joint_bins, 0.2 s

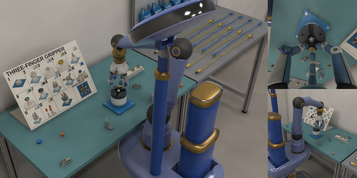R joints -51 -19 -45 122 -14 72 13, 341 -29 107, 0 0 -100, 100 -3 0, 28, tips 0 -22 146, 19 10 146, -19 11 146. Torso joints 390. Base. Camera -679 967 1170, 54 -58 -61, -73 -68 1

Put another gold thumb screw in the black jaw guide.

129 126 130 120 128 138 126 55 128 126 128 130 130 128 126 128 128 128 128 128 128
